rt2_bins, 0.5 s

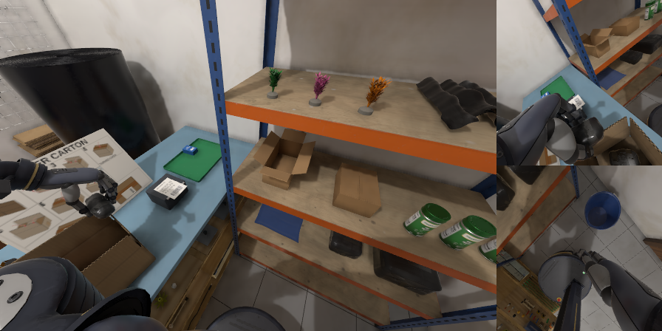R 89 -381 811, 4 88 -47, 6 -47 -88, 30, tips 56 104 74, 27 144 97, 4 153 102, -18 145 97, -40 122 85. L 266 480 1017, -6 -16 -99, -95 32 0, 37, tips 14 -7 124, 20 -58 126, 4 -59 126, -13 -58 121, -28 -57 109. Base. Head 17 43. Camera 127 25 1404, 70 22 -68, 30 -96 0

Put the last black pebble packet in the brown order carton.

0 128 128 128 128 128 128 177 128 128 128 128 128 128 128 128 128 128 128 128 128 128 128 128 128 128 128 128 128 197 128 128 128 128 128 128 128 128 128 128 128 128 128 128 128 69 128 127 128 128
